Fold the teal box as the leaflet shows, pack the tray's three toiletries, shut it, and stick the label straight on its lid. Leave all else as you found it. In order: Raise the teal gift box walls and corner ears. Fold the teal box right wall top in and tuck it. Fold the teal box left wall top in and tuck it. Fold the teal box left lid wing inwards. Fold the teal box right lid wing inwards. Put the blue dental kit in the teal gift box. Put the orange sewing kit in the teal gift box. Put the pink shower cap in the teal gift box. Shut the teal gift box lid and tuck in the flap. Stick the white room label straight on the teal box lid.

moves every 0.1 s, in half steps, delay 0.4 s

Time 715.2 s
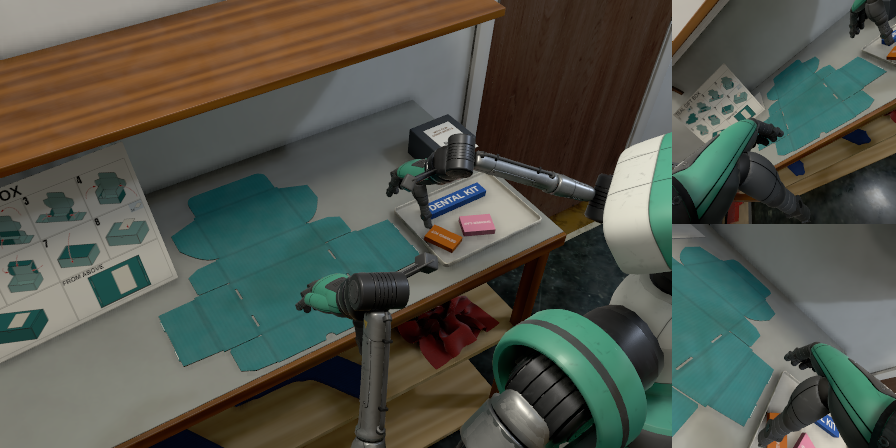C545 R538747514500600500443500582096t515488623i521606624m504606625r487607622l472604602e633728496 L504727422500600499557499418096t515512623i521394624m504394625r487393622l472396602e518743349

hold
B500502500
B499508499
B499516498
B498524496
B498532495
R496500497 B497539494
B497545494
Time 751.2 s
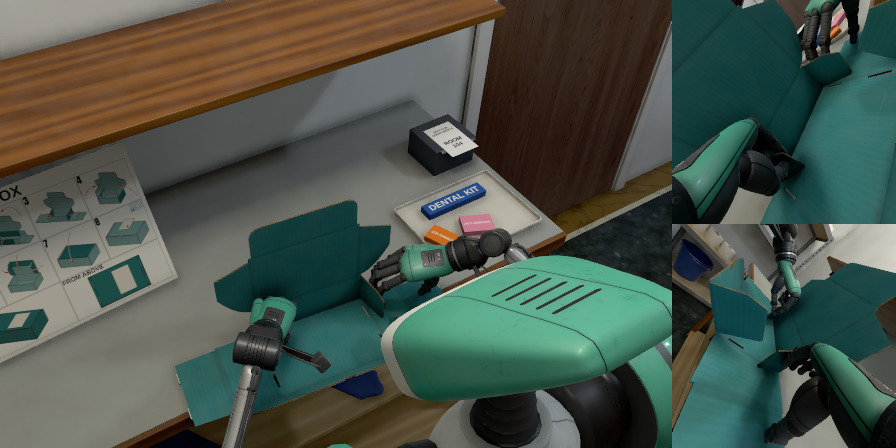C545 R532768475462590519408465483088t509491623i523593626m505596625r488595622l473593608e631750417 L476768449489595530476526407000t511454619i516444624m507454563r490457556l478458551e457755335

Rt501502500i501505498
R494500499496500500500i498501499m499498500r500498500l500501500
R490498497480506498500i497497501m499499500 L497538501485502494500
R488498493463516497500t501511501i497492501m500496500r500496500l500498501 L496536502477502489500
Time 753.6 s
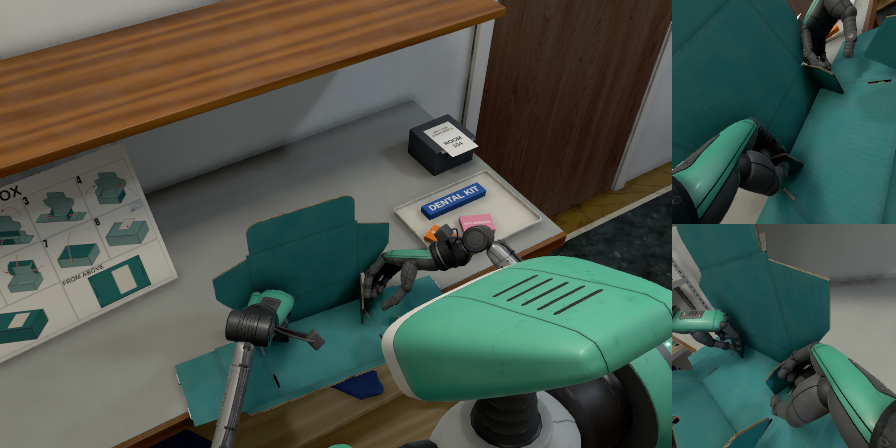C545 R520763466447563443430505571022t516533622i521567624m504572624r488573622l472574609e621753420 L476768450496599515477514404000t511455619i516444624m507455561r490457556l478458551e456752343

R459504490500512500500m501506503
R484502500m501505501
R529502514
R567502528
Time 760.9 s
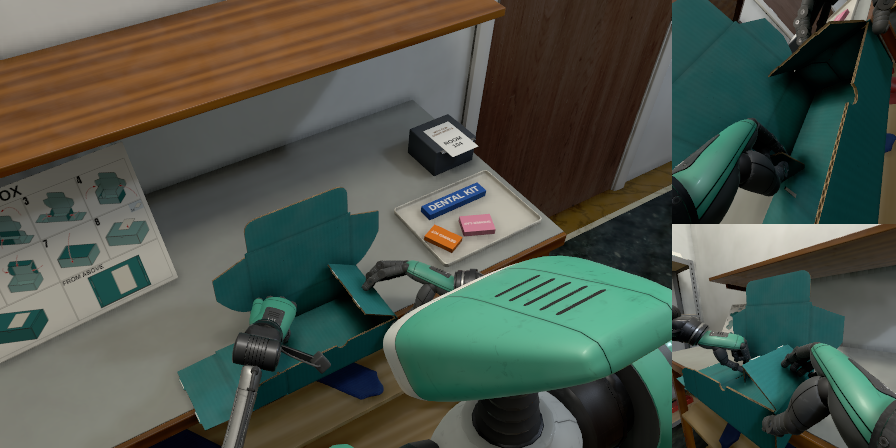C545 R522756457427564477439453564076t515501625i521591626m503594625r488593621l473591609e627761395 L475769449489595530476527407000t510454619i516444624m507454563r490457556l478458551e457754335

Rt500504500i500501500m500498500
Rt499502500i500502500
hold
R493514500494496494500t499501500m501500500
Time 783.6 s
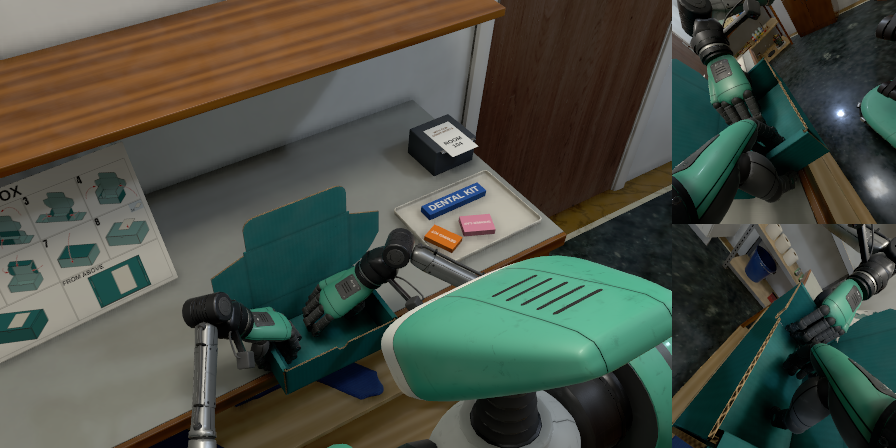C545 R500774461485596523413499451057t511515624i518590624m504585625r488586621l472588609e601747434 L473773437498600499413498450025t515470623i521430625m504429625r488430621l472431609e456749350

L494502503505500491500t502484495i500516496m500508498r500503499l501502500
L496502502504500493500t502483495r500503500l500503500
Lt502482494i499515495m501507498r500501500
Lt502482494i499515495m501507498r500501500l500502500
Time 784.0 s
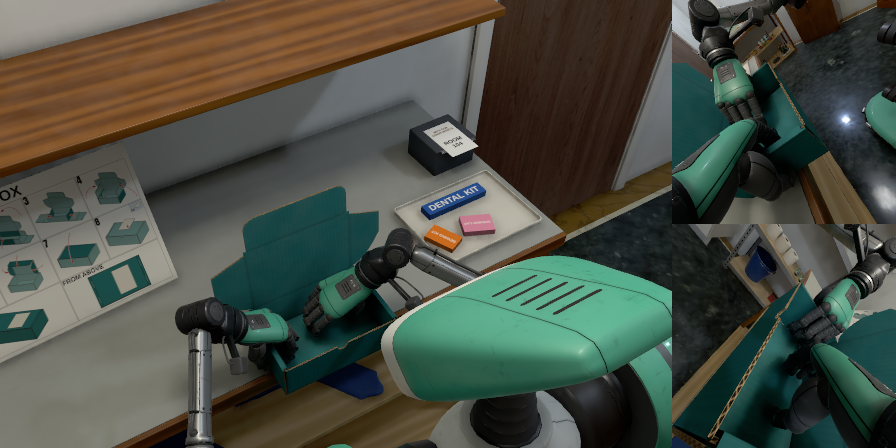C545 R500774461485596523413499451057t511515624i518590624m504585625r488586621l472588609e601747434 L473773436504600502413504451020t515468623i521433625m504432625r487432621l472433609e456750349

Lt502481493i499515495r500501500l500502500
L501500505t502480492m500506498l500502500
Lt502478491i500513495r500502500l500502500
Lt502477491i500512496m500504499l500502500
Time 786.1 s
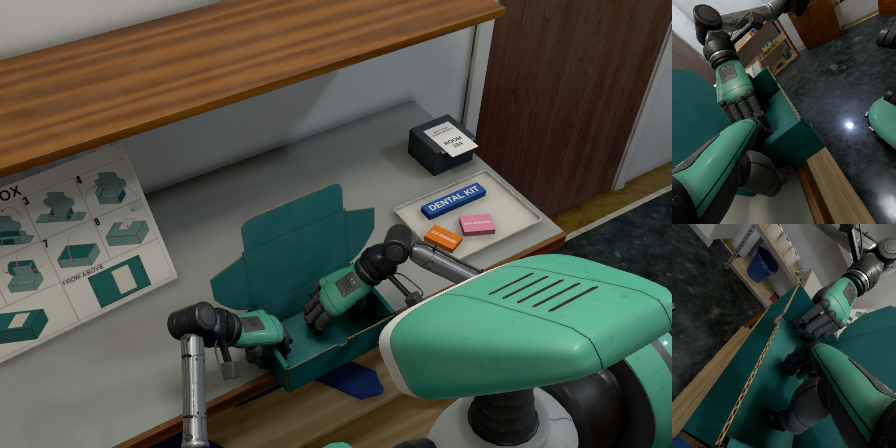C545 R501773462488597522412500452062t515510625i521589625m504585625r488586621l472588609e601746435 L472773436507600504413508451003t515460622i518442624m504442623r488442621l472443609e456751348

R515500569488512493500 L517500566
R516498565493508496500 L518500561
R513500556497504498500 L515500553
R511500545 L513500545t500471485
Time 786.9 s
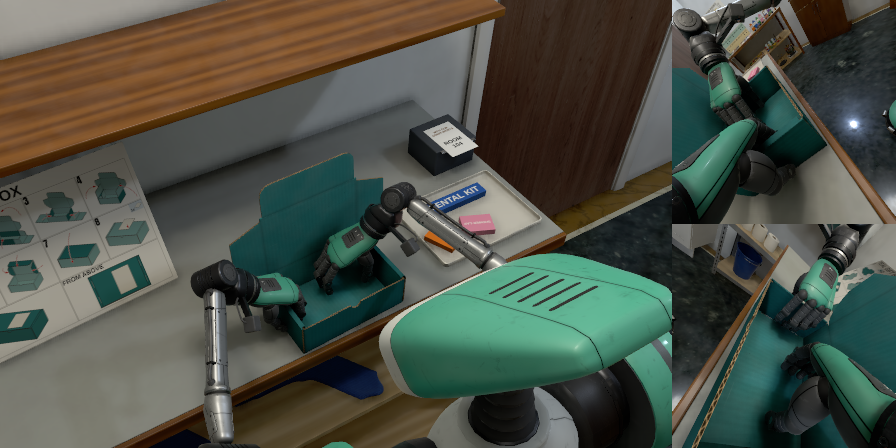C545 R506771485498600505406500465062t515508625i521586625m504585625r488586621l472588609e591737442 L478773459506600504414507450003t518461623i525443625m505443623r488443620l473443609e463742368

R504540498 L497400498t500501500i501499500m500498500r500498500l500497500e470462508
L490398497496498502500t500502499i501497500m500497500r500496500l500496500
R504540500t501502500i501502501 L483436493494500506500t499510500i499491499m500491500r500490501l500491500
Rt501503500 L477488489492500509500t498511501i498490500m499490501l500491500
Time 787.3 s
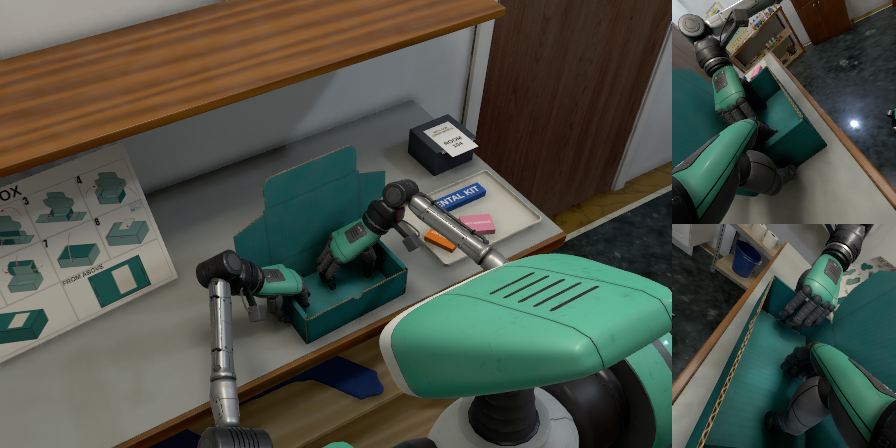C545 R507774489498600505406500465063t515507624i521585625m504585625r488586621l472588609e590736442 L479771463506600504414507450007t518463624i524441625m505441624r488442620l473442609e464740372

L478524490492500509500t498509501i497493500m499493501l499491500
Rt501503501i501503501 L488528497i497498501r499497500
Rt502504501 L496524502t499502500
L497524505
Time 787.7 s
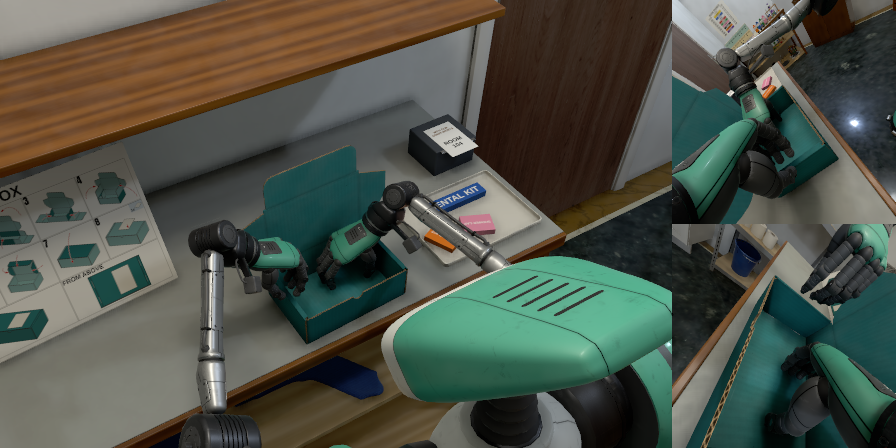C545 R507774489497600506406499465063t514506624i520584625m504585625r488586621l472588609e590736442 L478752461504600503414505450015t517467623i525437625m505437624r488437621l473437609e459732374

L495526504i499499500
L494526506
Ri502503500 Li499497501
Rt503504500 Lm500500501
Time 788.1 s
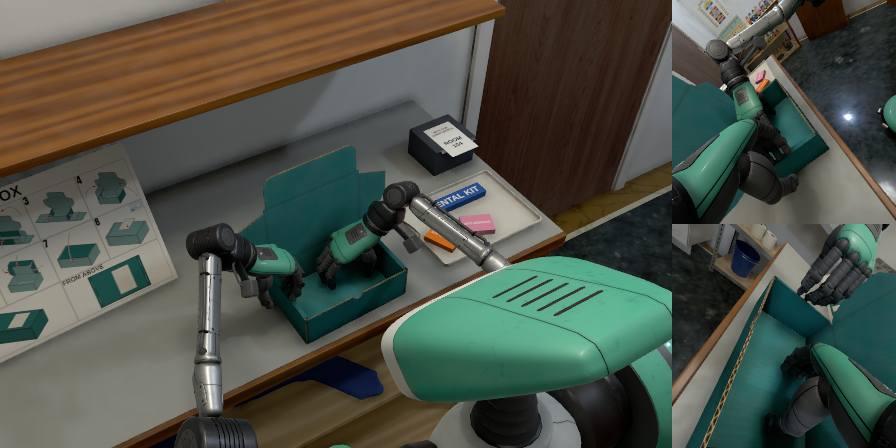C545 R507774489497600506406499466063t514507624i520584625m504585625r488586621l472588609e590736442 L475755459500600501413500450030t516475624i522431625m504430625r487430621l473428609e458733372

hold
Rt503504501i502503501 Li499496501
Lt500502501i499494502m500498501r500499500l500498500
L493496500495496501500t500507500i499487501m500492501r500493500l500493500
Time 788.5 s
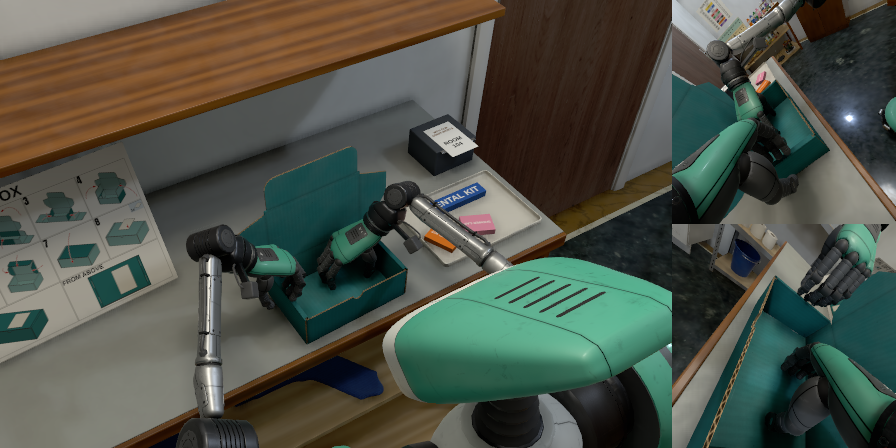C545 R507774489497600506406499466063t514507624i520585625m504585625r488586621l472588609e590736442 L476756459501600502413501450029t515476624i521432624m504430624r487430621l473428609e458733372

Rt504504500i503503500 L495454493494492499500t500512500i499479501m500485501r500488500l500491500
L490436489491476488500t500516500i500476499m500481500r500486500l500484500
Ri502504500 L476454486485454475500t500515500i501487499m500486499r500486500
L463486481476438465500i501497500
Ri501503501 L457498479475432464500l500497499
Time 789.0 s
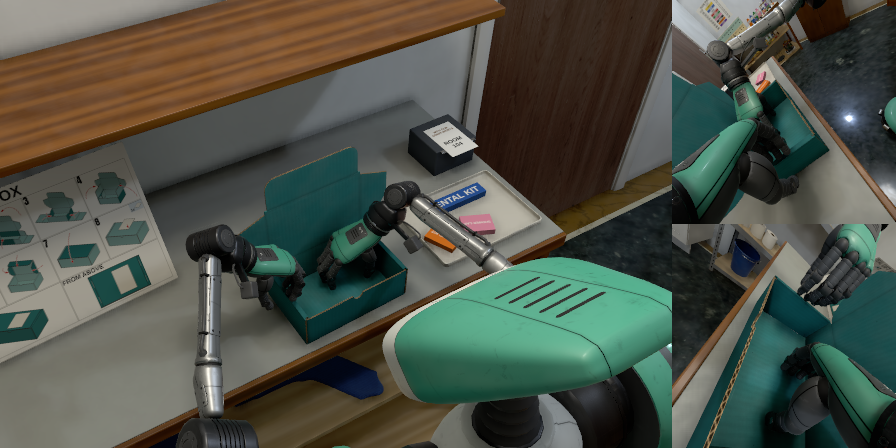C545 R507774489497600506406499466062t514508625i521585626m504585625r488586621l472588609e590736442 L475755459501600500414501449035t515478625i520428626m504428626r487428621l473425609e458733372

Rt502504501 L457502482476432463500
Rt502505501i500504501 L457502482476434463500
Ri500504500 L459502487478436462500
L461502500484438463500
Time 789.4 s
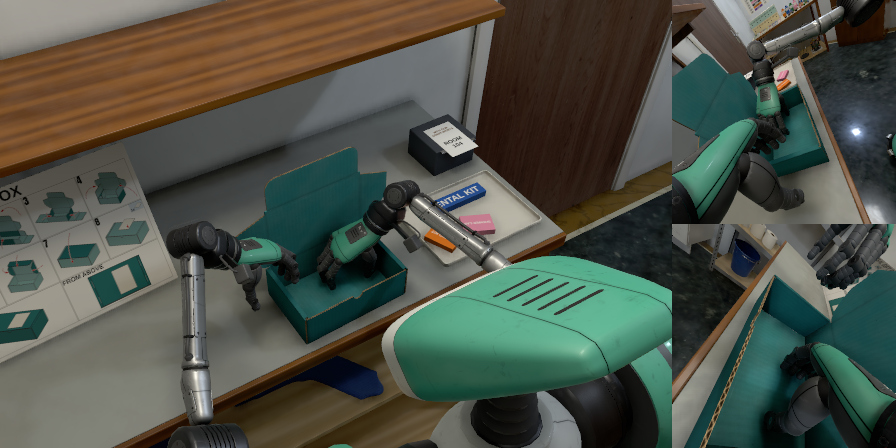C545 R507774489497600506406499466063t516508624i522586625m504585625r488586621l472588609e590736442 L472745454517598493432506427072t515495624i521407625m504409625r487410622l472409609e455734369

L462504517492442463500
Rt502505500 L463506532500448465500
L467506541506450466500
L468506544507450467500
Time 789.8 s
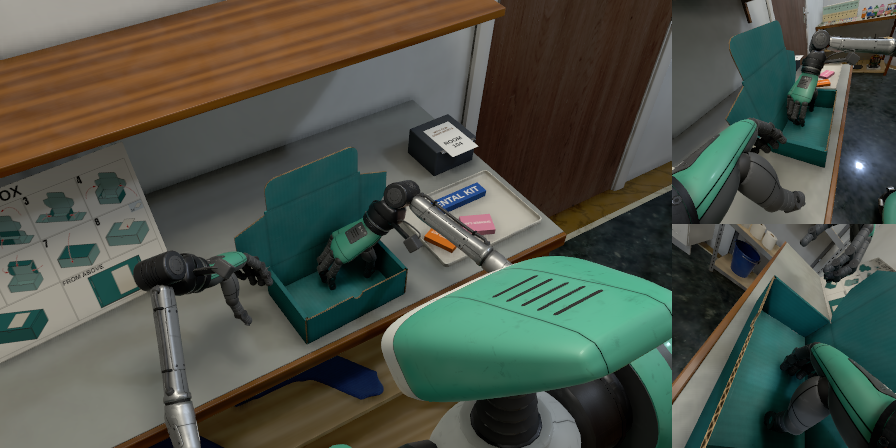C545 R507773489497600505406499466062t515508625i521585626m504585625r488586621l472588609e590736442 L465745450546589492476504403073t515497624i521409626m504409625r487409621l472408608e453741359

L469506545507450467500
Ri501504500 L471506546506450466500
L502508548504458473500
L546508548504472481500
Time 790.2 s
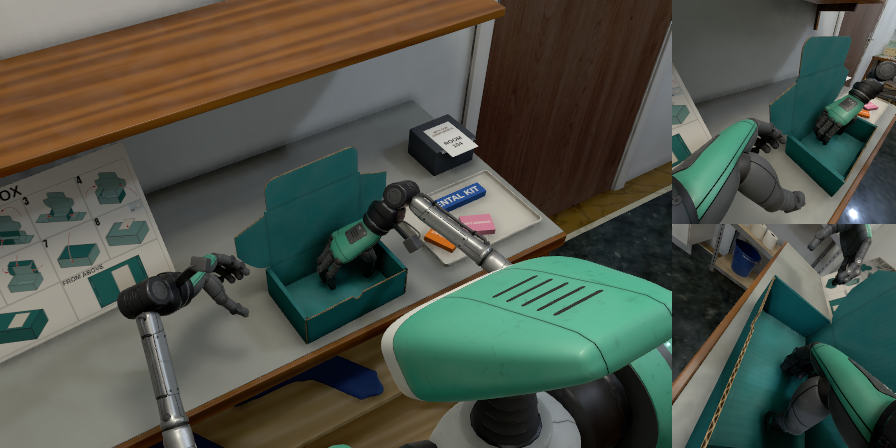C545 R507774489497600506406499465063t515508624i521585625m504585625r488586621l472588609e590736442 L458744455566574514516504401073t515497624i521409626m504409625r487409621l472408608e456746355

L572504523503486490500
L565504484
Ri500504500 L554504462
L557506462
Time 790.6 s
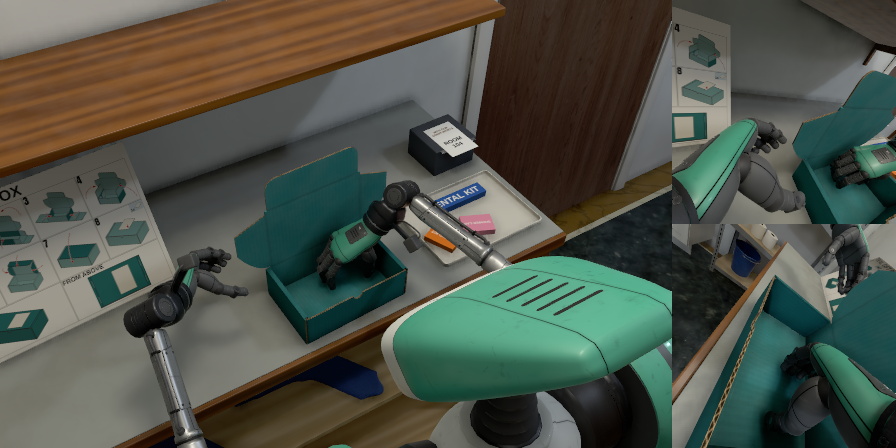C545 R507774489497600506406499465063t515508624i521585625m504585625r488586621l472588609e590736442 L454744465572557541549501413073t515497624i521409626m504409625r487409621l472408608e462752354

L567504481i500502500m500502501e514518471
Rt502506501 L573504501i500504500e504508486
Ri500505501 L568502526i501506500e504498509
L559502550i502508501e495486529
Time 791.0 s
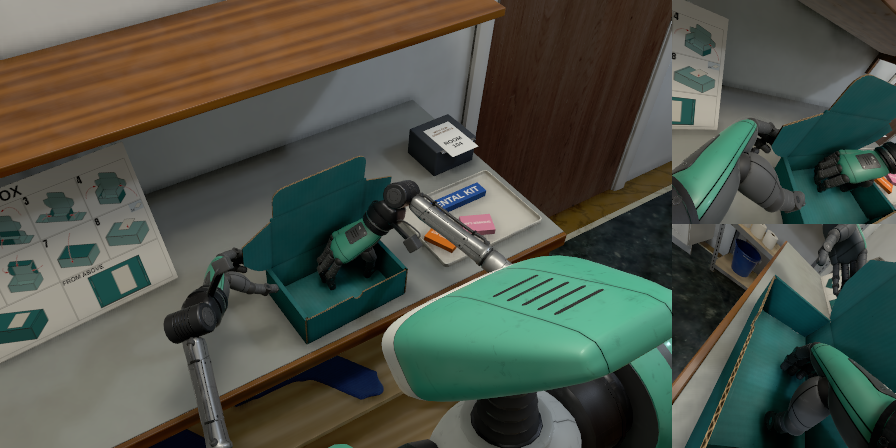C545 R507774489497600506406499465063t515508624i521586625m504585625r488586621l472588609e590736442 L467744463571553547555500417074t515497624i521407625m504408625r487409621l472408608e470758349

Rt502506500 L541504568i502507501e485476545
L523506576e477468551
Rt503506500i501505500 L505504575i501500500e480466551
L493504568i500498500e482466547
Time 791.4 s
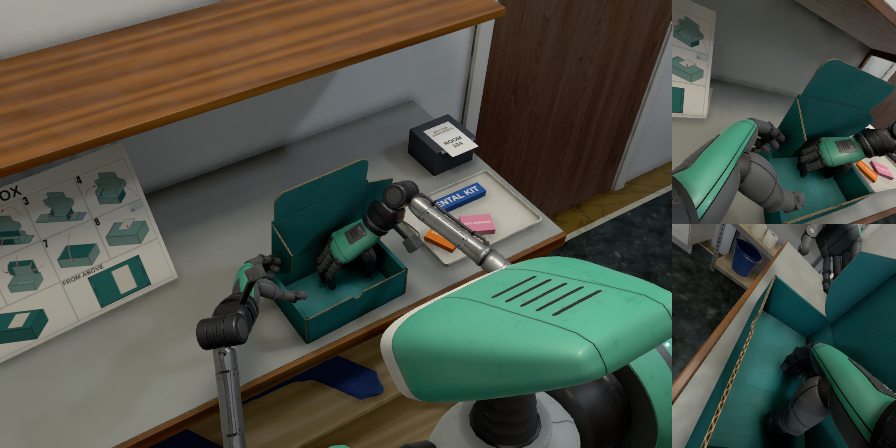C545 R507774489498600506406500465063t515507625i521585625m504585625r488586621l472588609e590736442 L481744462571553547555500417074t515497624i520406625m504409626r487409621l472408608e472761346

L490504550i500497500m501498499e487474534
L491504527i499497500m501497499
Ri501504500 Lm501496499
Lm501495500r501497500
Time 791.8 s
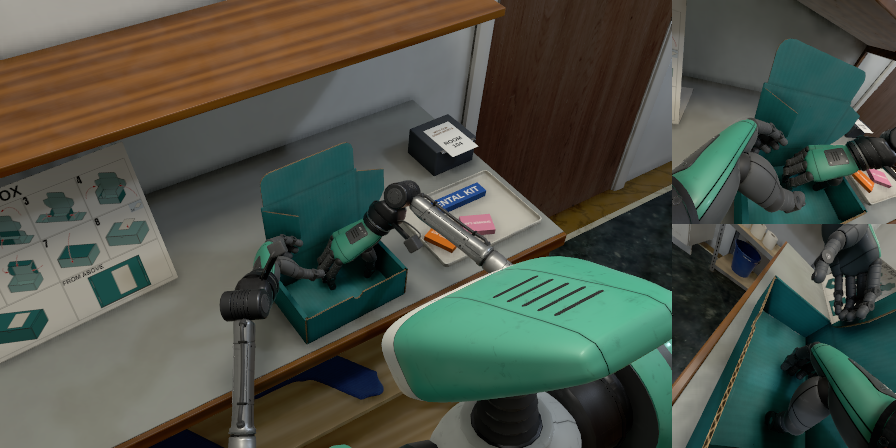C545 R507774489497600506406499465062t515508624i521586626m504585625r488586621l472588609e590736442 L487744475571553546554500416070t515497624i522413626m503411626r487409621l472408608e468755356

Lm500494500
Rt503505500 Lr501496500
Ri502504500 L504504489m500493500
L515506458
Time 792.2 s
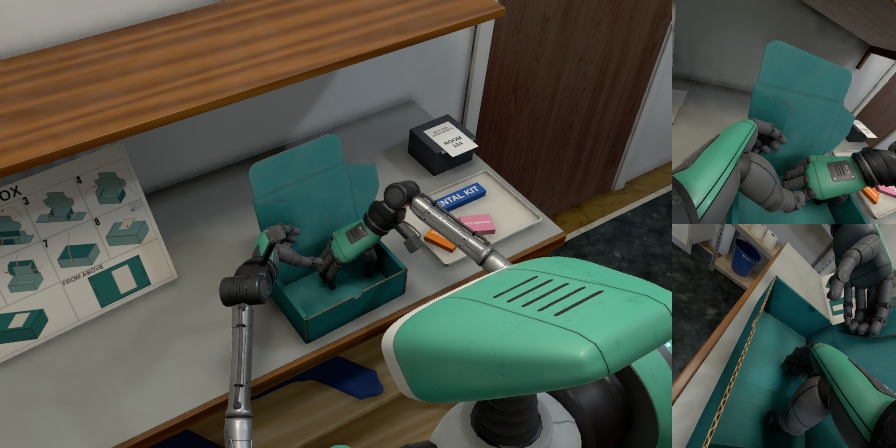C545 R507774489497600506406499466062t515509624i521586625m504585625r488586621l472588609e590736442 L486743481571553546554500416071t515497624i521410626m504412625r487411622l472408608e467751360

Rt503505501i502503500 L525506433m500494500r500499500
L527506426r499501500
L528504424m500499500
Ri501503501 L529504427
L522504446m500502500r500501500
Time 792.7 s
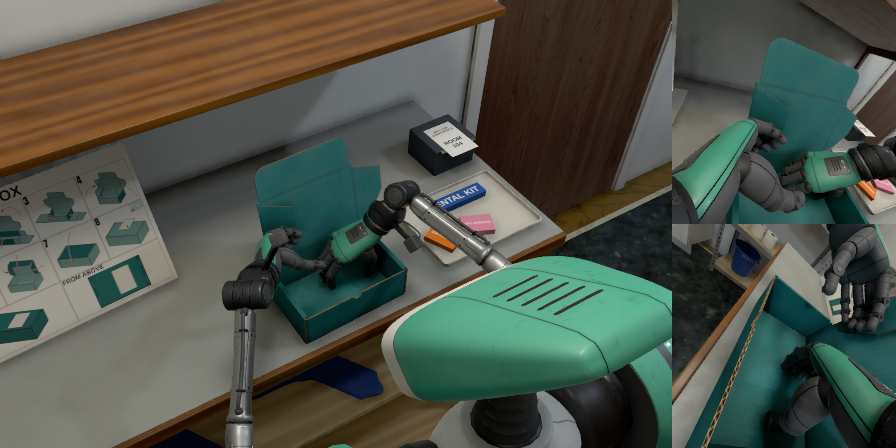C545 R507774489497600506406499466062t515509624i521586625m504585625r488586621l472588609e590736442 L488743477571553546554500416073t515497624i521410626m504408625r488407622l472408608e467753357

L511504474m500504500
Rt502505500 L500504496
hold
hold
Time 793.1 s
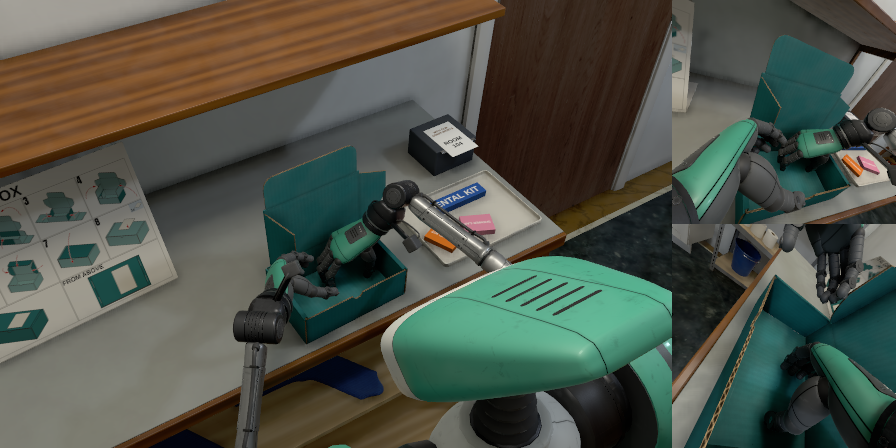C545 R507774489498600506406500466062t515508625i521586625m504585625r488586621l472588609e589736442 L494743461571553547555500416075t515497624i521410626m504405625r487408622l472408608e468759343

hold
Ri501503500
L495506504
hold
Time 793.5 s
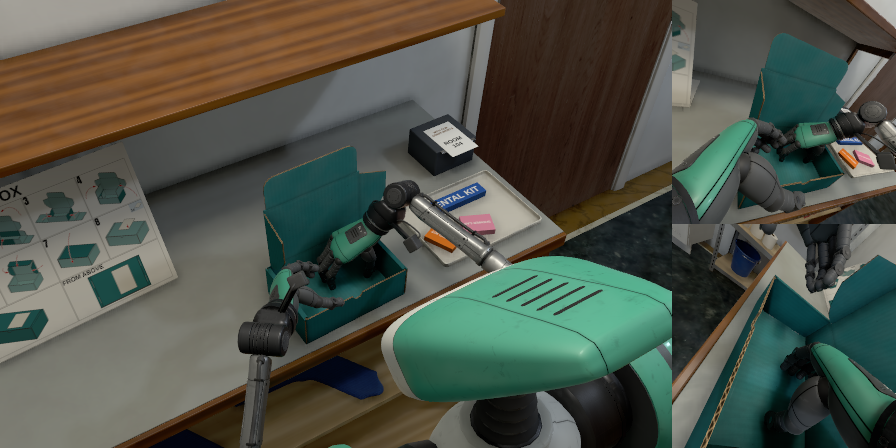C545 R507774489497600506406499466062t515508625i521585626m504585625r488586621l472588609e590736442 L496744457571553546554500416073t515497624i521410626m504409625r487409622l472408608e468760340

hold
Ri500503500
hold
R501532498 L497502505499504506500t500496500i500502500m500503500r500503500l500503501
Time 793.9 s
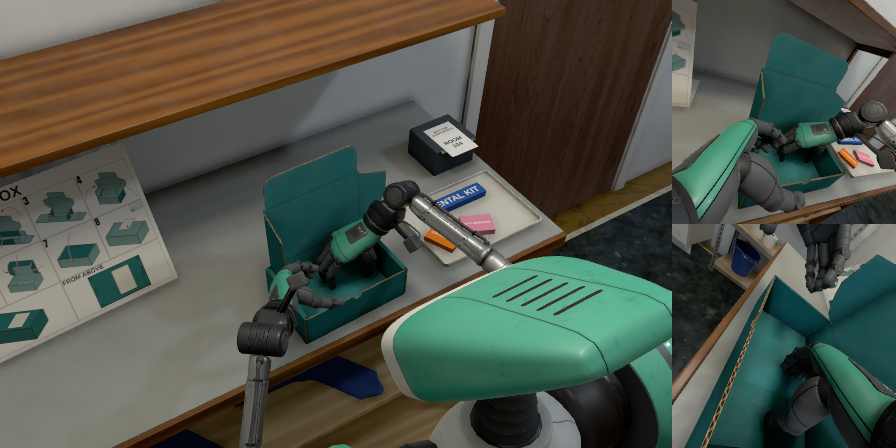C545 R507774489497600506406499466062t515508624i521586625m504585625r488586621l472588609e590736442 L496744457571553546554500416073t515497624i521410626m504409625r487409622l472408608e468760340

R501492498 L492502502497524526500t500495500i500504500m500505500r500505500l500504501
R501446498 L487500499497544545500m500505500
R497402501t500501500i501500500 L483496493497554554500t500496500i500501500m500501500
R503386499500502500500t498494500i500501500m500503500r500503500l500503499 L487494486497556556500t500487500i500506500m500503500
R515390502494506499500t498491500i500503500m500505500r500505500l500505498 L490496485497556556500t500497500i500501500m500501500
R530404513487512499500t499492500l500504499 L493498489497556556500t500503500
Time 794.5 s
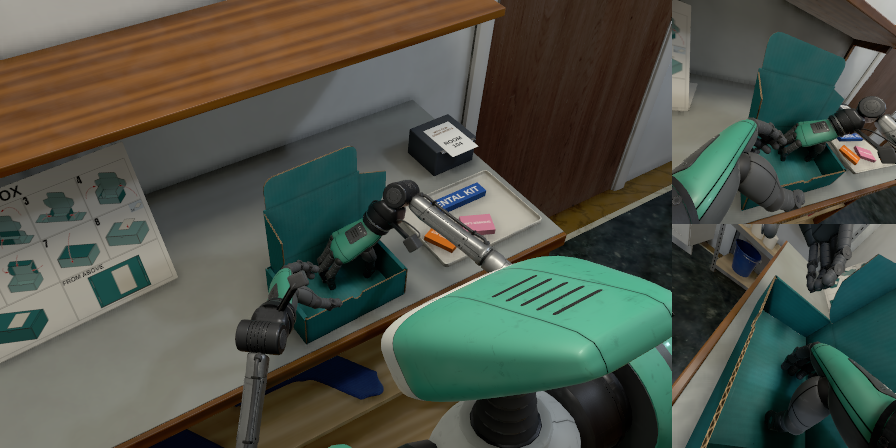C545 R508773489499600505406500465061t516511625i521587625m504585625r488586621l472588609e590736442 L495744457570558541549503413068t515494624i521412626m504411625r487411622l473410609e465758341

R559442530472528500500 L493500492496556555500
R588478544459542499500m500501500 L495502493496556555500
R604496552453548498500 L502502497499558553500
R607498551450548499500 L512504507505558547500
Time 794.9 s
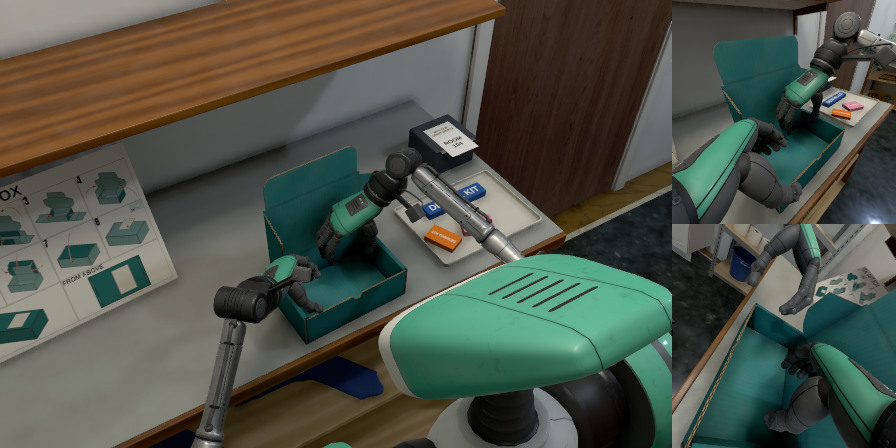C545 R508752489499600504406500467066t515508625i521589625m504588625r488588621l472591609e589729446 L492745454553584515507513401055t515485624i521416626m504415625r487414622l472412609e452746349

R605500550450548499500 L528508523509556536500
R595502551453550501500 L538512538513554526500
R568502551458550505500 L545512550516554521500
R534504550462550510500 L541520552518552517500
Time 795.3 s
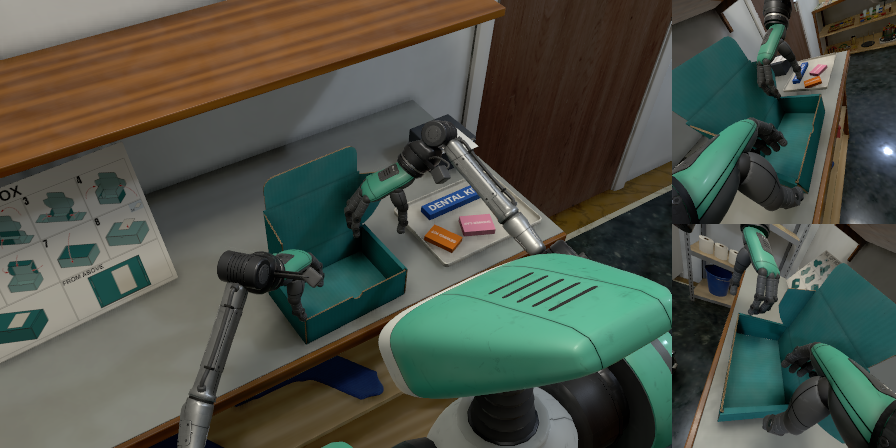C545 R524744496497598479400495493072t515503625i521591625m504590625r488591621l472593608e596726448 L490746452518598498463505407062t515492624i521414626m504415625r487414622l472412609e448736358

R501504547468550516500 L523548548514540513500
R484504544473550519500 L505580540509526508500
R476506541475550520500e508520491 L493602528
R474506540475550520500e509524489 L490604517
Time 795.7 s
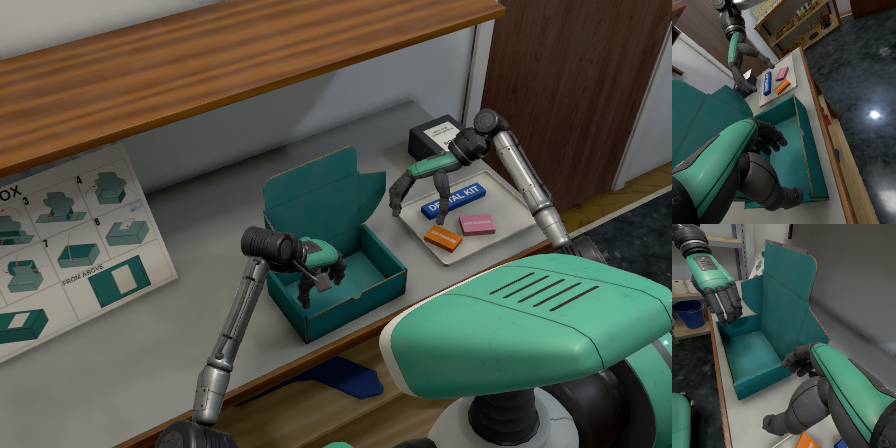C545 R543743505482585451405497530072t515503625i521591625m504590625r488591621l472593608e603723449 L496748459497600504429501429062t515492624i521414626m504415625r487414622l472412609e453731369

R470506536475550520500e507536483 L490584508502500501500
R462504522477544519500e509546477 L496562502
R453502482486530513500e519558467 L499544502
R453500445493514505500 L498534499
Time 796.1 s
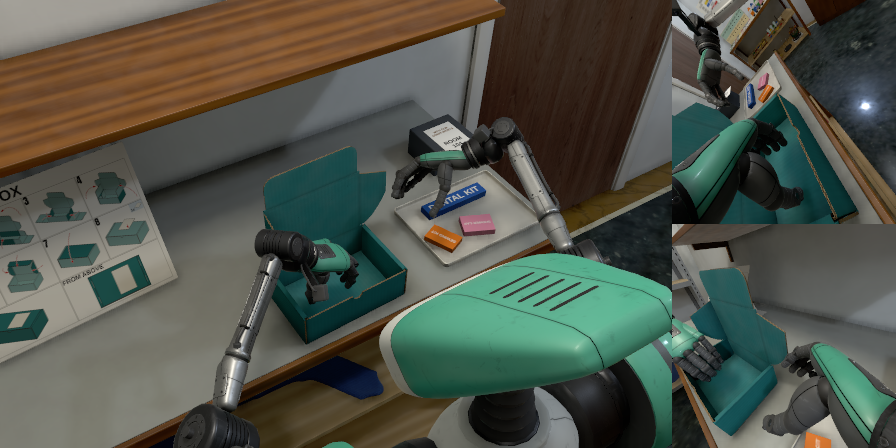C545 R540743515453569445422496562072t515503625i521591625m504590625r488591621l472593608e603725448 L498762468493599511416500446062t515492624i521414626m504415625r487414622l472412609e459733374

R480502431 L497536498
R508506435
R516506437 Li502497500
R503504435i500499500 Lt501498500
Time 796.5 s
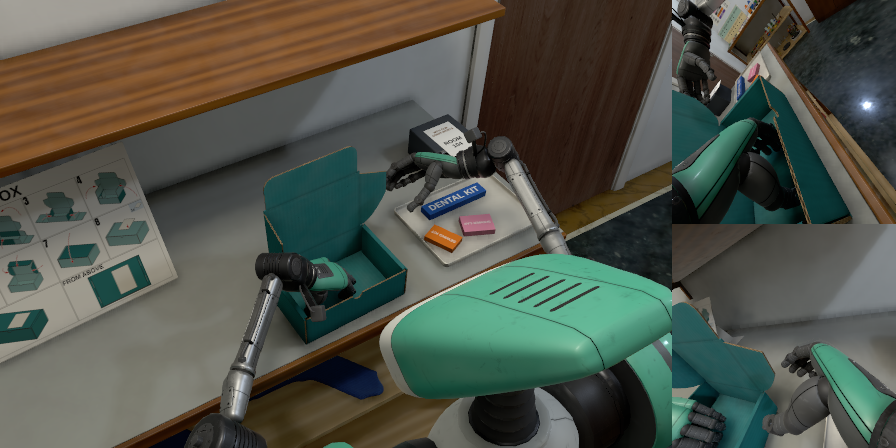C545 R531743518430554453444499583072t515503625i521591625m504591625r488591621l472593608e605734443 L498774469493599513416501446062t515492624i521416625m504415625r487414622l472412609e461736372

R479502437i500497500 Li502495500
R456502444 Lt501497501i502494501
R436502463i501494501
R427502483i502493501 Lt501497501i502494501
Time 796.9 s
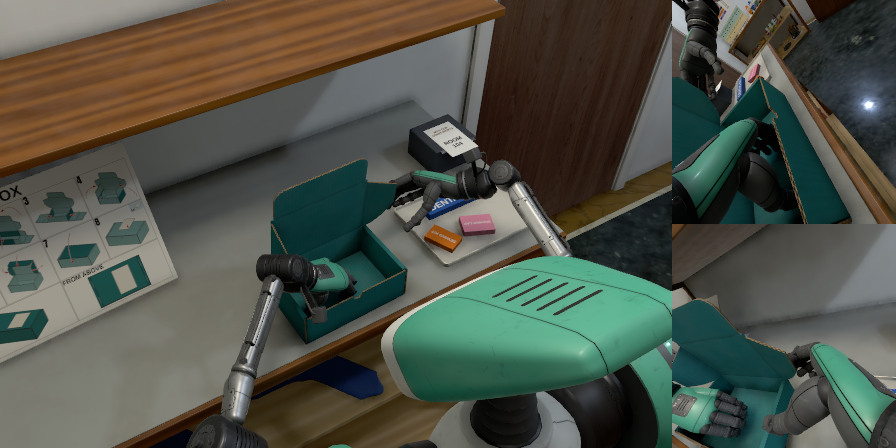C545 R531743504428553455446500584074t515503625i521593625m504592625r488591621l472593608e615743434 L498774469493599514416501446062t514494624i520417625m504415625r487414622l472412609e462737372

R423502506 Li502494501
R426502519 Lt501497500i502494501
R436502530i501501500 Li502493500
R449504533i500503500 Li502493500
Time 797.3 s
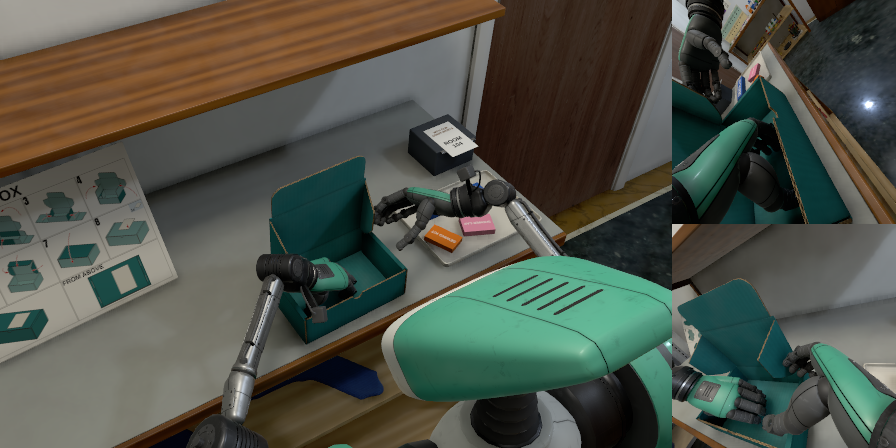C545 R525743493428553455447500584073t515503625i520592625m504591625r488591621l472593608e618747429 L498774469493599514416501446062t515493624i521417625m504415625r487414622l472412609e461737372

R469504526m501503500
Lt501498501
Rr500503500 Li502493501
Rm500505501r499504500
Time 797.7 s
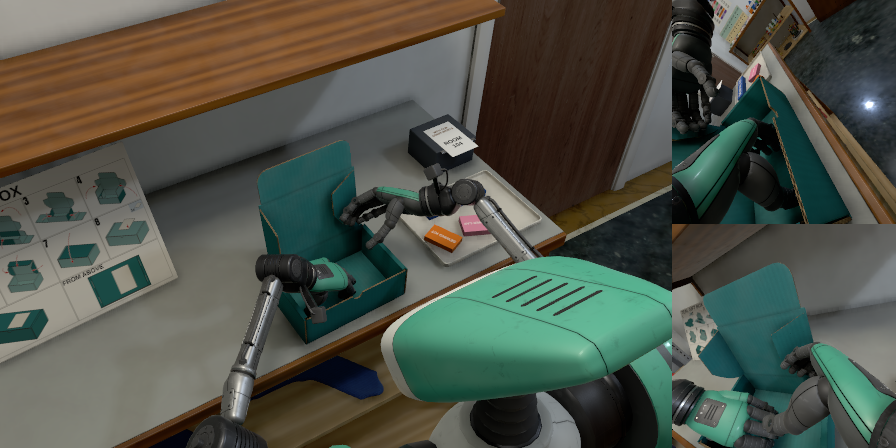C545 R510743494429553454446500584070t515503625i521588626m504589625r488591621l472593608e607746434 L498774469493599514416502446061t515492624i521416625m504415625r487414622l472412609e461737372

Rr499505500
R503504502m500505500 Li502492500
R523506481
R545506459m500504499r500504499 Lt501497500i501497500m500501500
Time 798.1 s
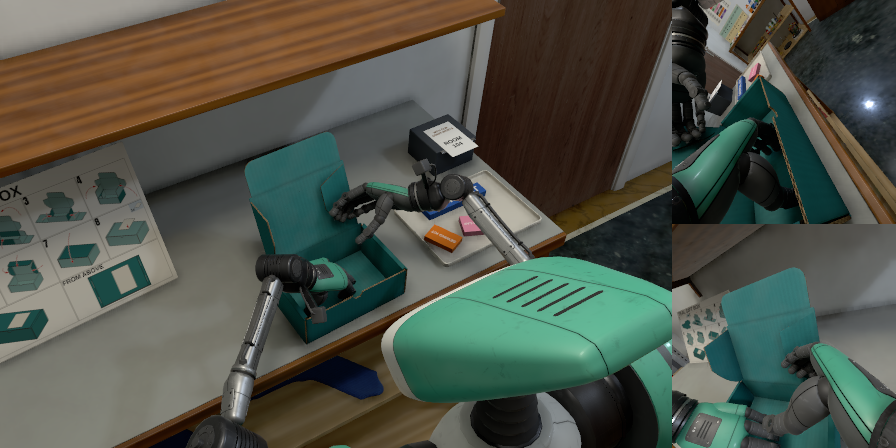C545 R507743497429553454446500584071t515503625i521590626m504588625r488588622l472592608e604745436 L498774469492599514416501445061t515491625i521415625m504415625r487414622l472412609e461737372

R558506448r500501500 Lt501493500i500501500m500502500
R560504445r501498500 Lt500492500i500503500
R560504445 Lt501492500
R554504448m500499500 Lt501494500i501501500
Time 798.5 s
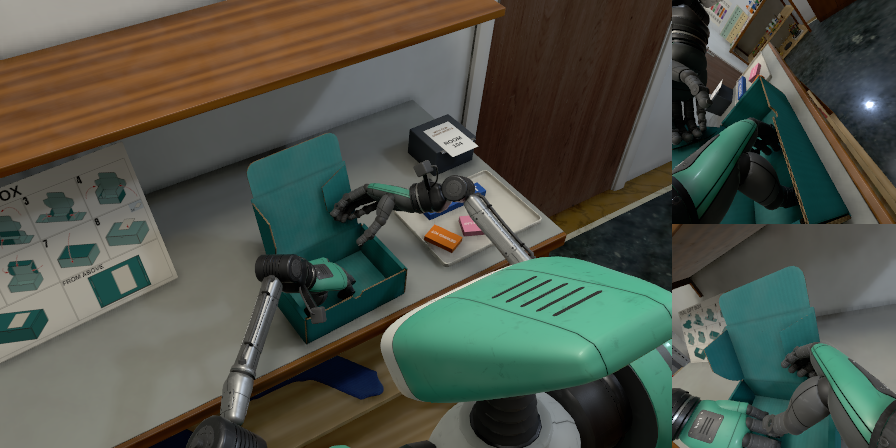C545 R508743495429553454446500584073t515503625i521590626m505591626r487592622l472592608e606746434 L497774469493599514416502446061t515491625i521415626m504415625r487414622l472412609e461737372

R532504470m500497500 Lt501495500i501500500m500499500
R512504491 Lt501496500
Lt501497500
Lt501497500i501499500
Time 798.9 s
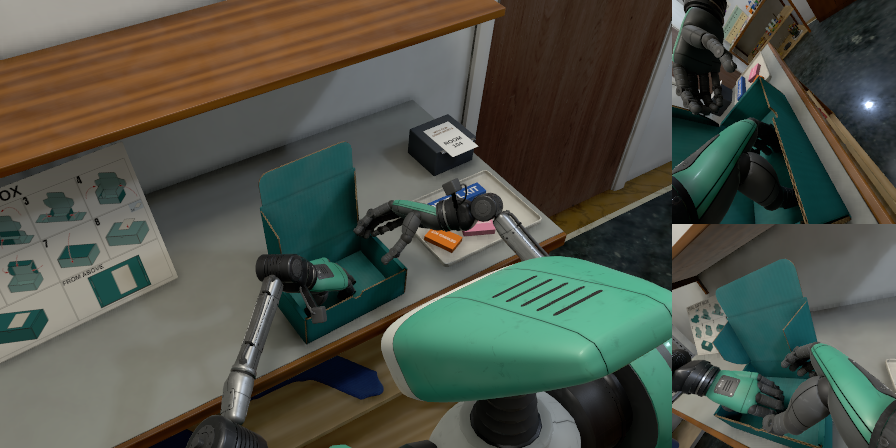C545 R520743483428553455446499584074t515503625i521590626m504594625r488592622l472592608e620749425 L498774469493599514416501446060t514492625i520416626m504416625r487414622l472412609e461737372

Lt501498500m500499500
hold
hold
R499504506
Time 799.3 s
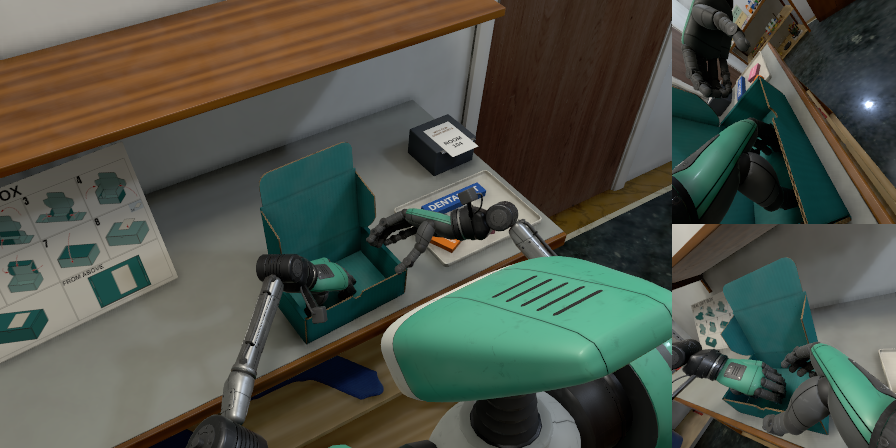C545 R525743478429553454446500584073t515503625i521590626m504591625r488591622l472592608e625750422 L498774469493599514416501446061t514492624i520416625m504416625r487414622l472412609e461737372

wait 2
R507502504t500499500m500499500l500498501 L495528497
R543496502502500497500t500503500i500496500m500495500r500495500l500496501 L500494496
R580490502505500491500 L506454494
R596484521515500479500i500496500m500496500 L511412493
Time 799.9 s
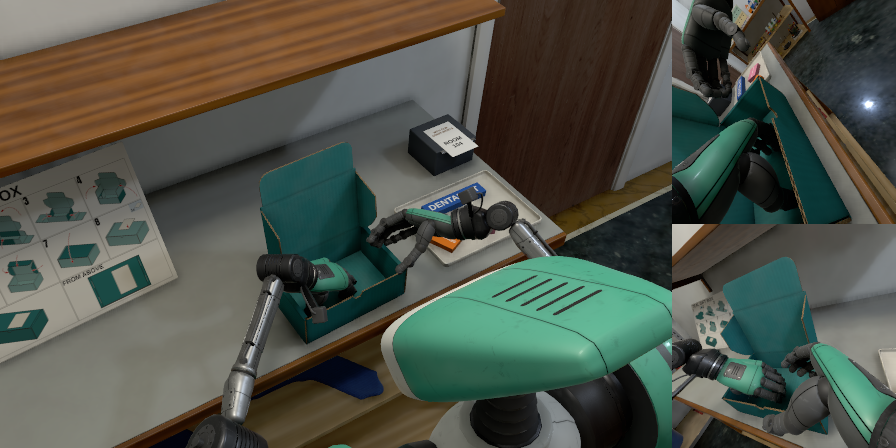C545 R525743478429553454446500584073t515503625i521590626m504591625r488591622l472592608e625750422 L498774469492599514416501446062t514493624i520416625m504415625r487414622l472412609e461737372

R587482537521500468500t500503500 L513392486500500500500t500501500i500499500
R554486531515500474500t500506500i500497500m500498500 L510402476498498499500
R520496514t500501500i500499500m500499500 L504442481498496499500
R501502503t500505500i500497500m500498500 L500480493
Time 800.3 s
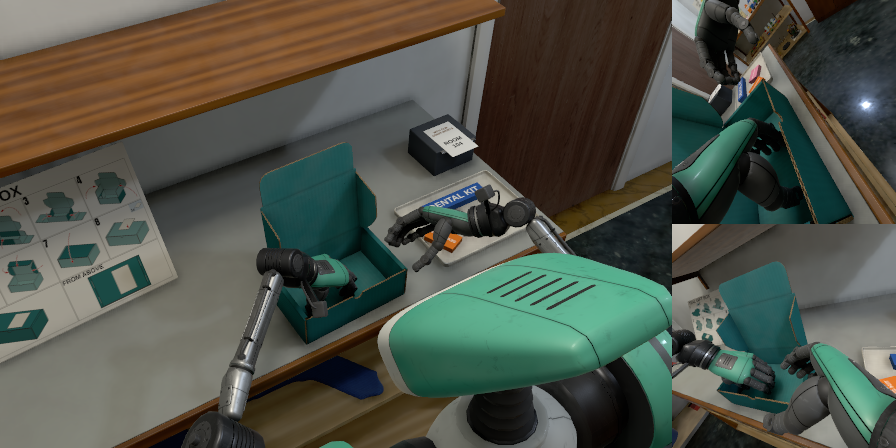C545 R536743479431557456446500584067t515505625i521587626m504587625r488587622l472588609e631748420 L498769469492599512416500446060t515491624i521415625m504415625r487414622l472412609e461736373

Rt500499500i500501500m500501500
Rm500501500 L500500500
Rm500501500
L501498498
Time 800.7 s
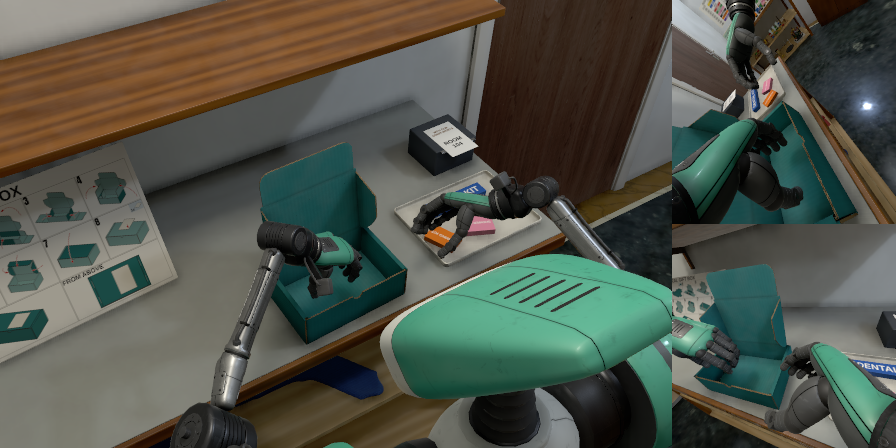C545 R546741485440570461446500584061t515509625i521585626m504585625r488587622l472588609e637741423 L500752465492599512417500444062t515491624i521414625m504415625r487414622l472412609e458731374

R499498497 L501488494
R501498494501500498500 L504470486499498497500
L488466465498482496500
L463474441495462493500
L443486427492450490500
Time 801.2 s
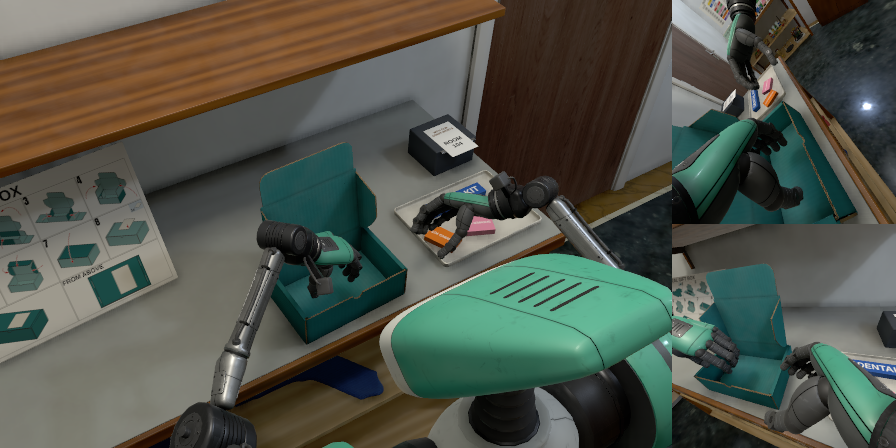C545 R546741485440570461446500584062t515509625i521585626m504586625r488587622l472588609e637741423 L500752465492599511417500444062t515491624i521414625m504415625r487414622l472412609e458731374

L438490424490448489500
L438492427492448490500
L440492428492448490500
L457494447492462493500
